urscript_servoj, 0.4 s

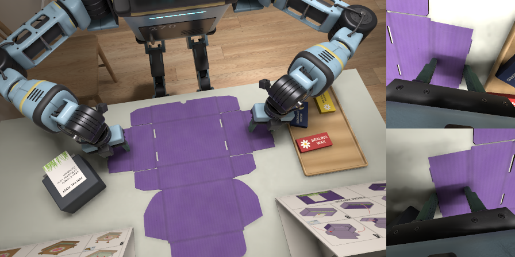R joints 118 54 -85 109 90 -88 48, 500 -255 15, -1 7 -100, -11 99 7, 60. L joints 118 49 -87 109 90 -87 54, 499 218 15, -1 -8 -100, 10 99 -8, 60. Torso joints 307. Base. Camera 820 -48 784, -42 5 -91, 16 99 -2
servoj([2.0525, 0.9408, -1.4916, 1.8960, 1.5642, -1.5337, 0.8424]) # right
rq_move(115) # right
servoj([2.0681, 0.8618, -1.5116, 1.9048, 1.5639, -1.5156, 0.9419]) # left
rq_move(115) # left
set_torso([0.307])
set_base([0.000, 0.000, 0.0000])

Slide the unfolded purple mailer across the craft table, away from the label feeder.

servoj([2.0451, 0.9963, -1.5052, 2.0871, 1.5567, -1.5071, 0.9778]) # right
rq_move(117) # right
servoj([2.0473, 0.9684, -1.5063, 2.0775, 1.5604, -1.5005, 0.9950]) # left
rq_move(117) # left
set_torso([0.309])
